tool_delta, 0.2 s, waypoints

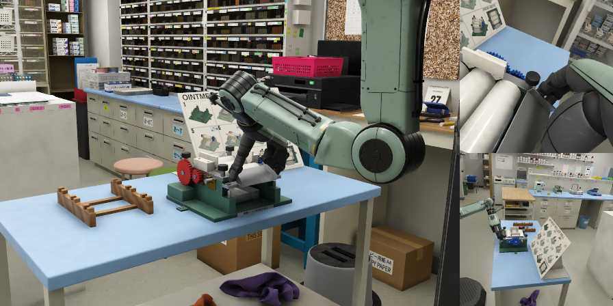R 68 313 1179, -18 95 25, 79 -1 61, 112, tips 20 -11 148, 30 120 150, 7 120 150, -13 51 68. Base. Camera 420, 0 22 98, 100 -2 0

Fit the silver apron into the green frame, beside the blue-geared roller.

R500500502500500500485t502540504i499477503m500480500r500499500 B500500500
